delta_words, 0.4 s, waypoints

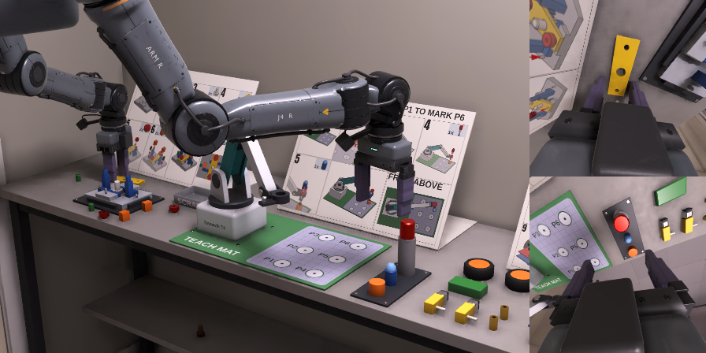R 207 568 1478, 0 100 0, 63 0 -77, 94. L -406 711 2099, 0 100 0, -42 -1 -91, 45. Base. Camera 732, -1 33 94, 100 3 0

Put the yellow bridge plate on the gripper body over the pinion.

R right 0 L down 6 tipaway 0 close 40 B500500500
